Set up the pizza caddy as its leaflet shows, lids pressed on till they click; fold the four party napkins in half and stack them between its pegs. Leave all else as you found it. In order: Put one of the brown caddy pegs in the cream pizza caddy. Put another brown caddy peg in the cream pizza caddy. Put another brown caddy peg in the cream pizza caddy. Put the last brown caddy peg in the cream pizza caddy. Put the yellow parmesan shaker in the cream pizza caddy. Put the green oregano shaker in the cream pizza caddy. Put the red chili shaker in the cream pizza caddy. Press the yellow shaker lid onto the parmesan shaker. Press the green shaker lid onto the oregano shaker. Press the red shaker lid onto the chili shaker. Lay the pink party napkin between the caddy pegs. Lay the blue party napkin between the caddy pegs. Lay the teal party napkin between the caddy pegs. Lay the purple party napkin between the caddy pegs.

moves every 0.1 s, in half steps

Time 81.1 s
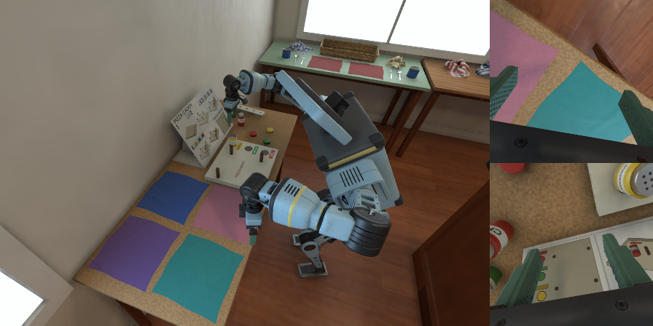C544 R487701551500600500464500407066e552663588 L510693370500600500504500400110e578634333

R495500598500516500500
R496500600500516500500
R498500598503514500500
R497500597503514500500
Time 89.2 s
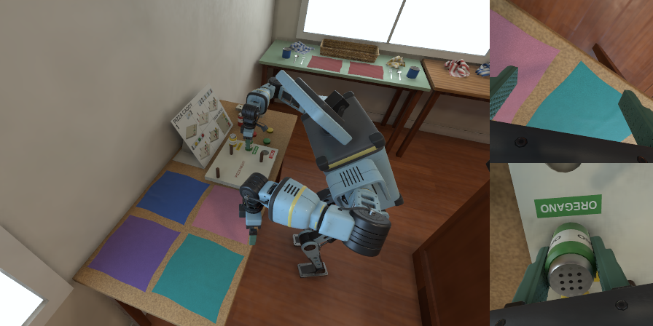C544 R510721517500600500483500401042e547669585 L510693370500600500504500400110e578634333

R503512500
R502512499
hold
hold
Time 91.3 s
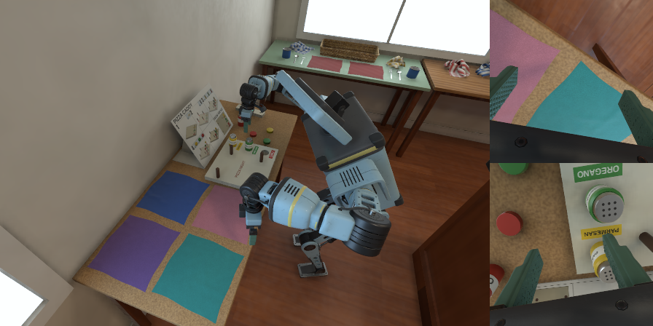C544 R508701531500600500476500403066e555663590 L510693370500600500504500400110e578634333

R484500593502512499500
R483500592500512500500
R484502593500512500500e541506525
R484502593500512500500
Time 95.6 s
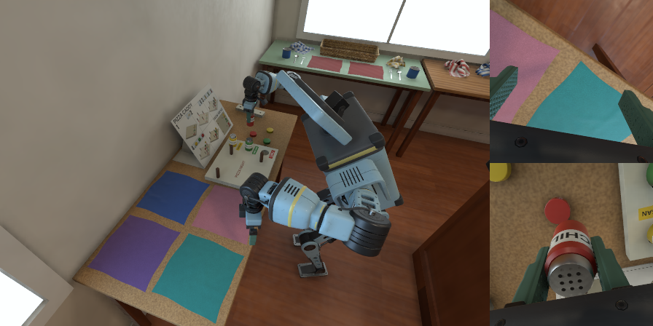C544 R513703551500600501468500405042e570667600 L510693370500600500504500400110e578634333

R544500405499488498500
R543500406499488498500
R543500406499488498500e461480477
R543500406499488498500
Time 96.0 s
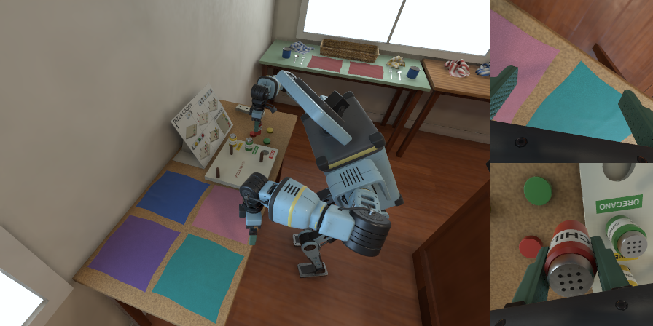C544 R523703531500600501477501403042e562664595 L510693370500600500504500400110e578635333

R543500406499488498500
R540510413497488500500
R536522424498488501500e452490458
R523538451e467500472
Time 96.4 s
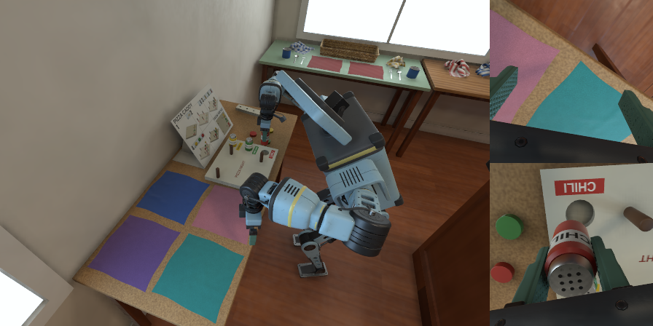C544 R532706512500600500487500401042e551661586 L510693370500600500504500400110e578634333

R509548478499498498500e484512489
R504542495e494522499
R500528500e500512503
R500512500e500504500
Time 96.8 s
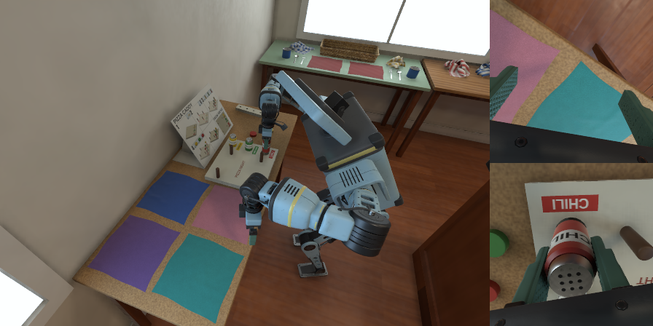C544 R533714509500600500487500401042e548664585 L510693370500600500504500400110e578635333

R500502500
hold
hold
R501506502
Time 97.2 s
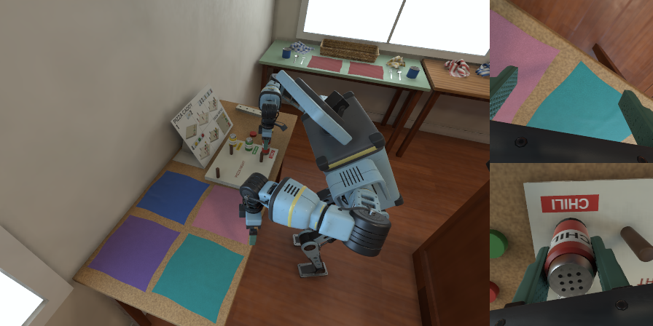C544 R533715509500600500487500401042e548664585 L510693370500600500504500400110e578634333

R500512503
R498514501
R500514500
R500514500
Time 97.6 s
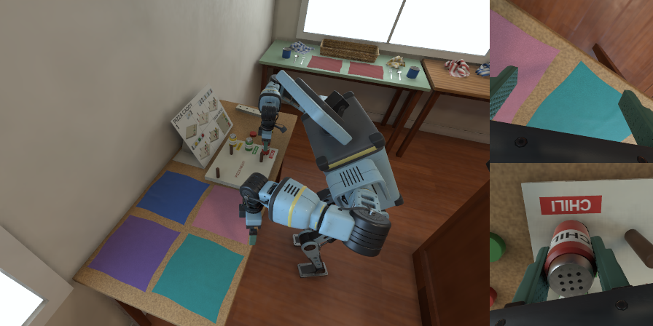C544 R533718509500600500487500401042e548665585 L510693370500600500504500400110e578634333

R500512500
hold
hold
hold
R502504499
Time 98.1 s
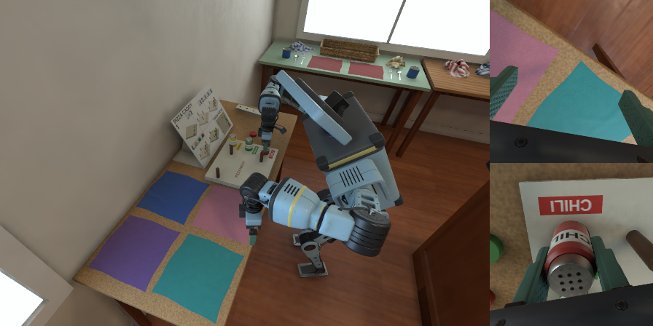C544 R533719509500600500487500401042e548666585 L510693370500600500504500400110e578634333

R502510499
R503514500
R503514500
R502512499
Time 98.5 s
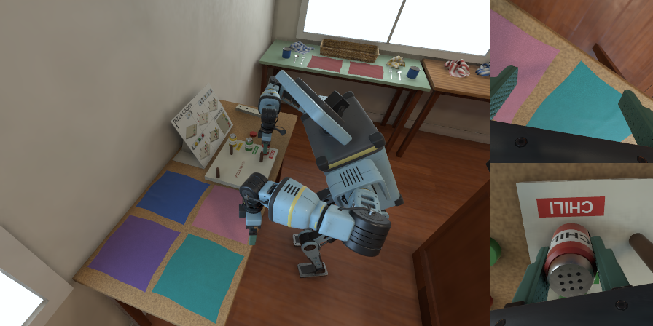C544 R533722510500600500488500401042e548668585 L510693370500600500504500400110e578634333

R502510499
hold
hold
R502506499
R502504499499500498524
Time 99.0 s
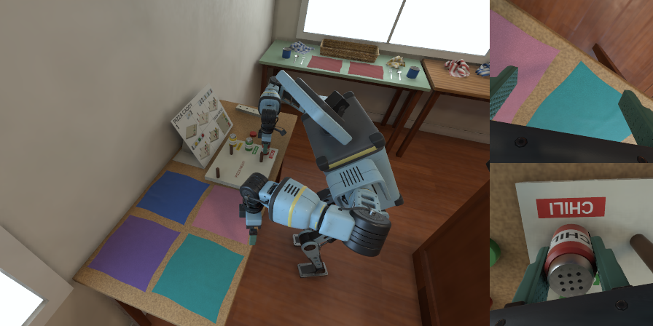C544 R533722510500600500488500401042e548668585 L510693370500600500504500400110e578634333

hold
R500502500
R500498500500500500500
hold
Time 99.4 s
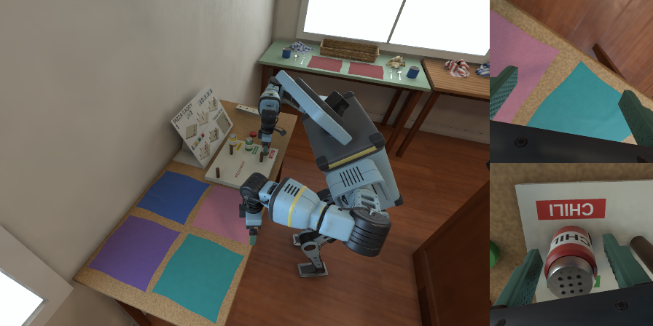C544 R533723509500600500488500401066e548668585 L510693370500600500504500400110e578634333

hold
hold
R500492500
R500478500
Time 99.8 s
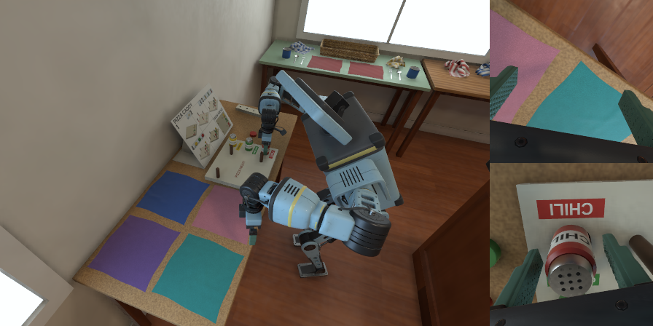C544 R533721509500600500488500401066e548668585 L510693370500600500504500400110e578634333

R498462501
R498448501
R503436510e515464507
R506434528500502500500e530470520
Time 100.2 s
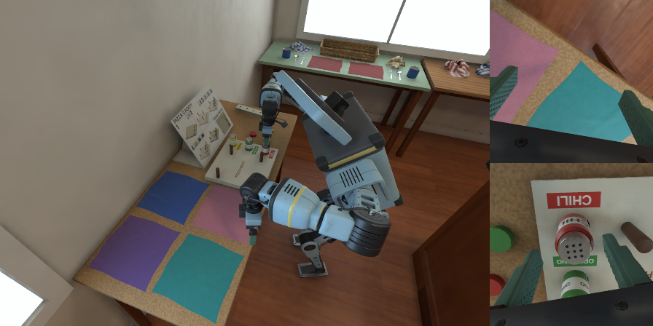C544 R533711510500600500488500401066e550662586 L510694370500600500504500400110e578635333

R511464559500506500500e556498546
R516498585500510500500e580522561
R520512597499510498500e596532563
R521514599499510498500e602532554
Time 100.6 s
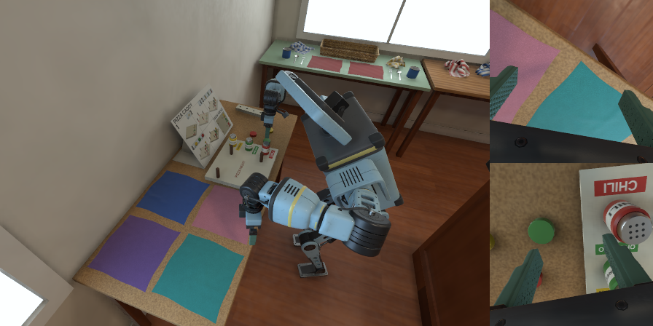C544 R537708530500600499481499402066e566665598 L510693370500600500504500400110e578635333

R520514597502510499500e604530547
R518514599503510500500
R518514599500510500500
R518516596500508500500
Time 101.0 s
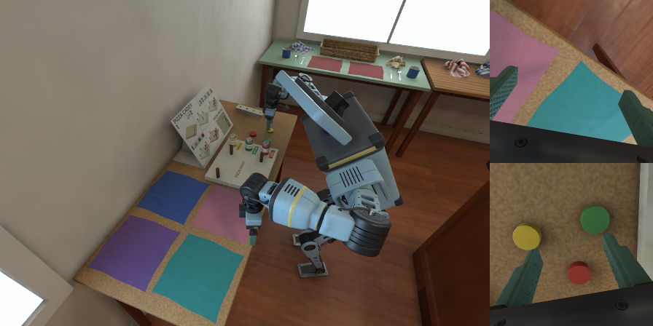C544 R541711552500600499473499404066e590672606 L510693370500600500504500400110e578635333

R518526589503508500500
R514538577503508500500
R508552551500506500500
R505562526
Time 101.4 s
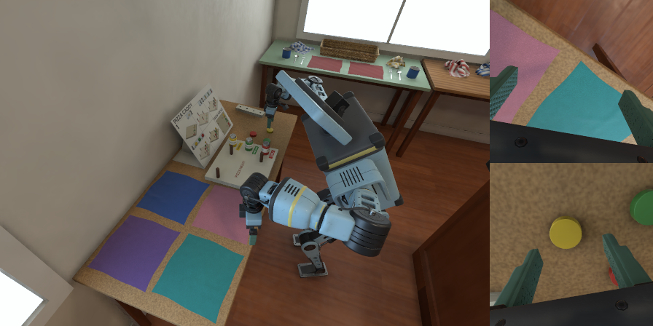C544 R544720566500600499469499405066e607676608 L510693370500600500504500400110e578635333

R503564510e517510500 Le500500500
R502558503
R500542500
R502526499
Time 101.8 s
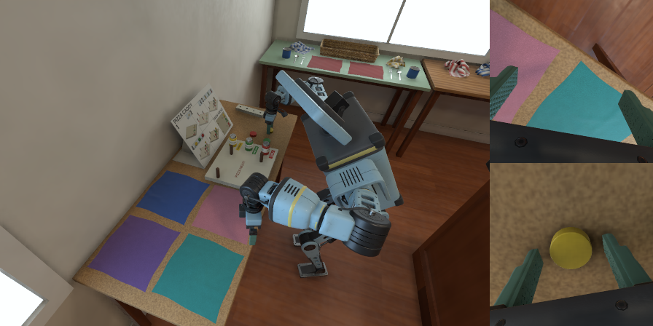C544 R544731567500600500469500405066e609677608 L510693370500600500504500400110e578635333

R502512499
R500504500
hold
hold
R500500500500500500460
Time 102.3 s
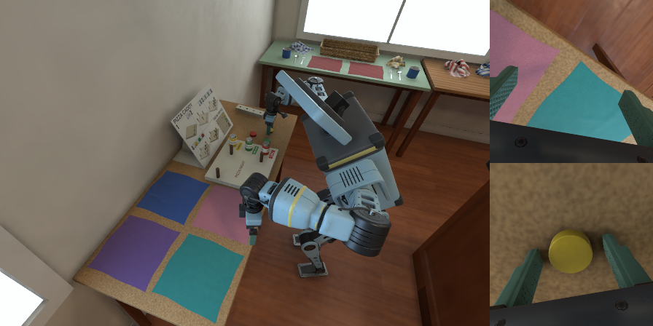C544 R544732567500600500469500405066e609677608 L510693370500600500504500400110e578635333

R500500500500500500460
R500500500500500500460
R500500500500500500460
R500500500500500500490
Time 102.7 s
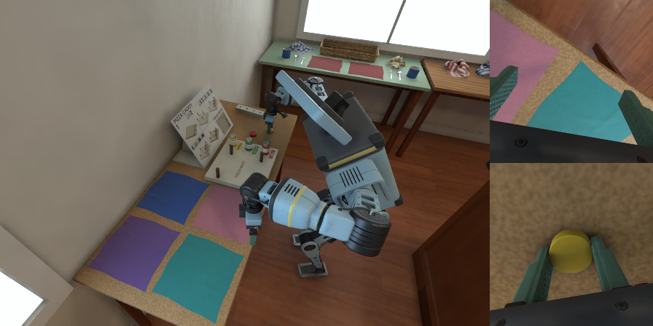C544 R544732567500600500469500405041e609677608 L510693370500600500504500400110e578635333

R500500500500500500490
R500500500500500500490
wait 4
R500490500
R500478500
R500462500
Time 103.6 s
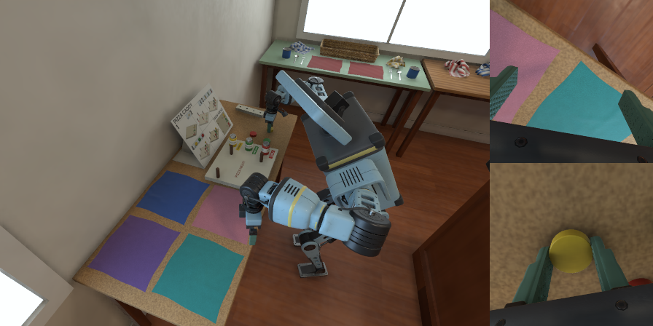C544 R544729567500600500469500405041e609677608 L510693370500600500504500400110e578635333

R498446497
R490430493
R477422485
R457430469502496499500
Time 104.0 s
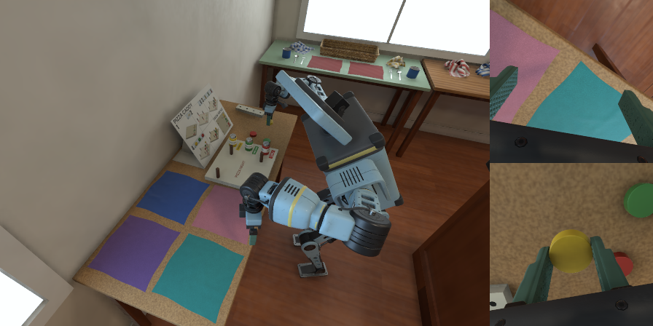C544 R540714564500600500469500405041e604675608 L510693370500600500504500400110e578635333

R440446455502494499500
R428462446500494500500
R423472443500496500500e398472476
R423476443500494500500e402466468
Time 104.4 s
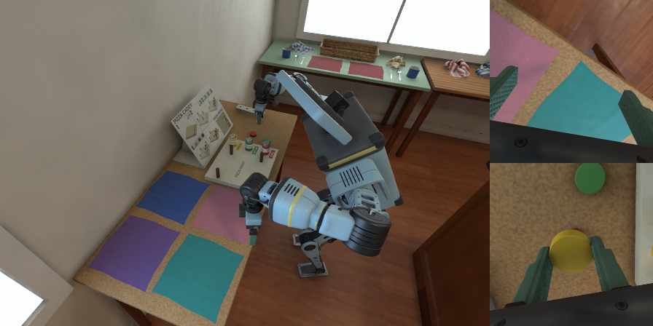C544 R524705552501600500473500404041e581670604 L510693370500600500504500400110e578634333

R422478441501494502500e405470463
R422478441501494502500
R420480442
R420488442498496501500
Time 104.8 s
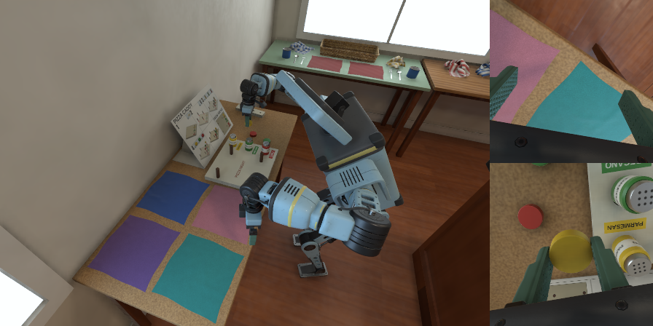C544 R507701539501600500477500403041e561664595 L510693370500600500504500400110e578634333

R420494442
R424498444e432484441
R429502448501500502500e440488442
R446516460e459498458
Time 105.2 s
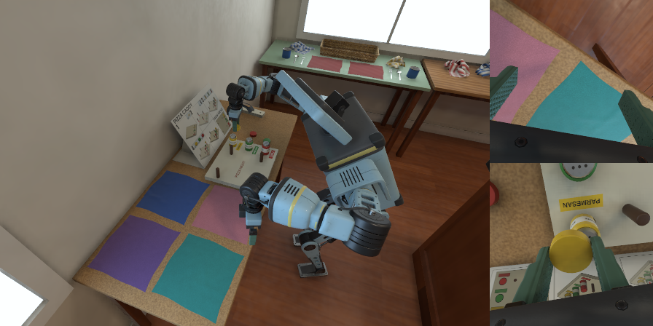C544 R491701526501600500478500402041e545661581 L510694370500600500504500400110e578634333

R467530475
R484530492500500503500
R496524501
R501514502
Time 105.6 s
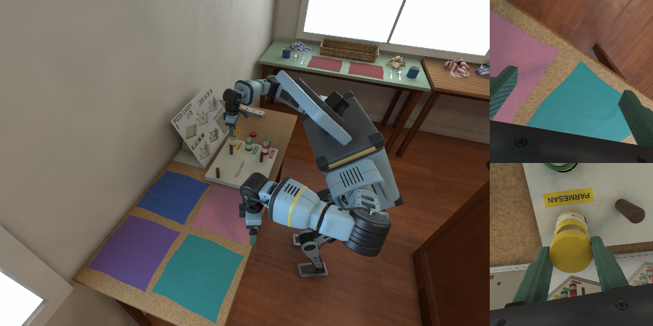C544 R488706524500600500478500402041e542663578 L510693370500600500504500400110e578635333

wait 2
R500500500
hold
R500504500
R500510500
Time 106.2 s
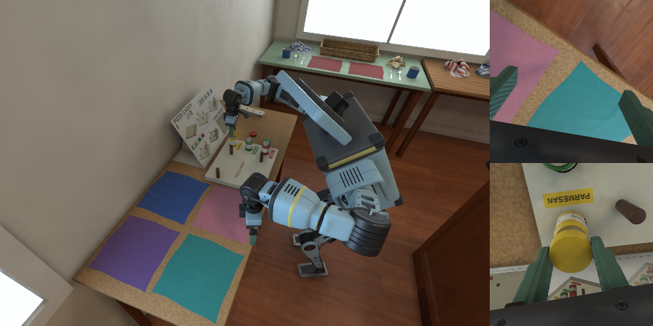C544 R488707524500600500478500402041e542664578 L510693370500600500504500400110e578635333

R500512500
R500512500
R501512502
R501512502
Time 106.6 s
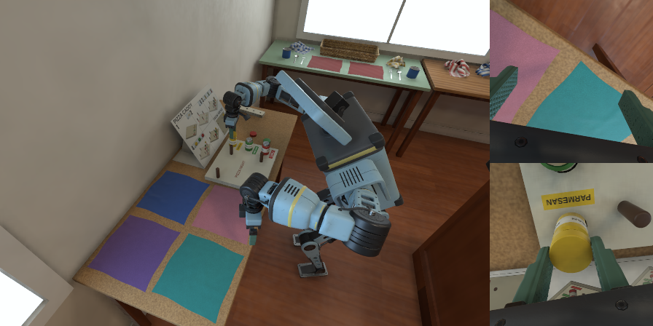C544 R488710524500600500478500402041e542665579 L510693370500600500504500400110e578635333

R500512500
R499512498
hold
hold
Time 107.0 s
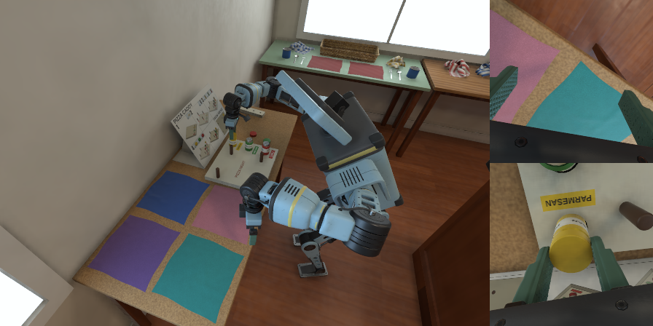C544 R488711524500600500478500402041e542666579 L510693370500600500504500400110e578635333

R500508500
R500512500
R500514500
R500518500
R500520500
R500522500
hold
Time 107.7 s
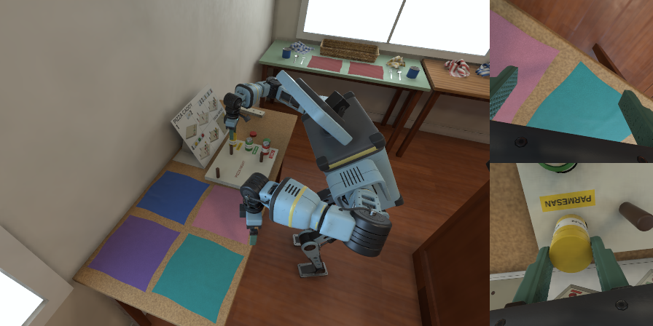C544 R488712524499600500478499402041e542666579 L510693370500600500504500400110e578635333

hold
R501518502
R501512502
R500508500
R500502500
R500498500
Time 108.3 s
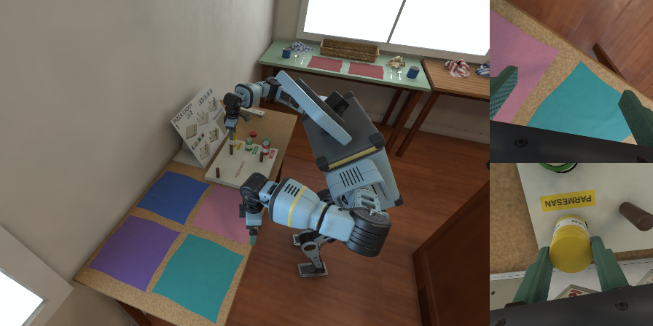C544 R488712524500600500478500402041e542666579 L510693370500600500504500400110e578635333

R500494500
R500492500
hold
hold
hold
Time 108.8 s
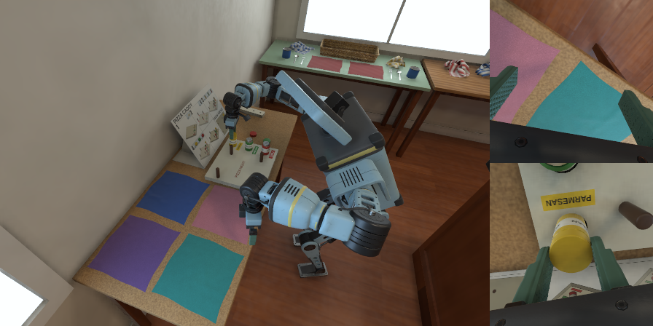C544 R488711524500600500478500402041e542666579 L510693370500600500504500400110e578635333

R500504500
R500506500
R500508500
R500506500
R500506500
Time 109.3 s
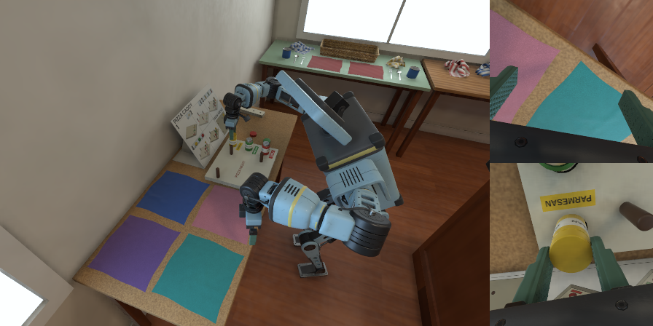C544 R488712524500600500478500402041e542666579 L510693370500600500504500400110e578635333

hold
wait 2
R500504500502500499525
hold
R500502500500500500500
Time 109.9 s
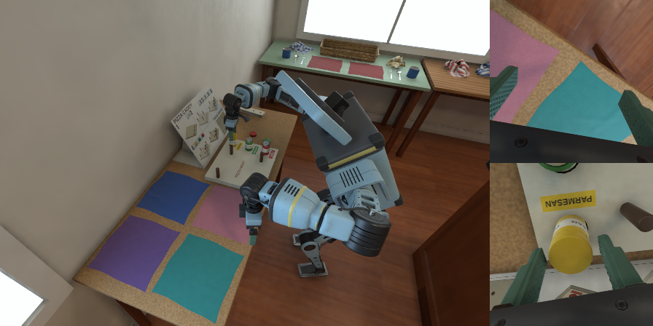C544 R488712524500600500478500402064e542666579 L510693370500600500504500400110e578635333

hold
hold
hold
R500490500
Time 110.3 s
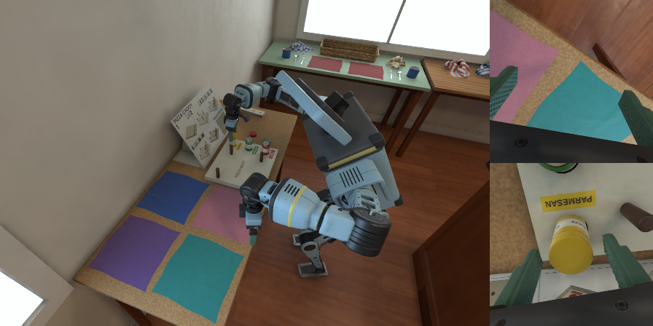C544 R488712524500600500478500402066e542666579 L510693370500600500504500400110e578635333

R500480500
R500466500
R506456501
R529462509e519478516
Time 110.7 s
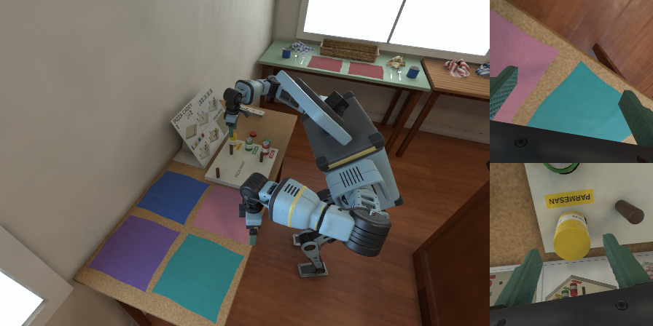C544 R489704525500600500478500402066e542664579 L510693370500600500504500400110e578635333

R557476517500502500500
R579492523
R589502526499504498500
R590506528
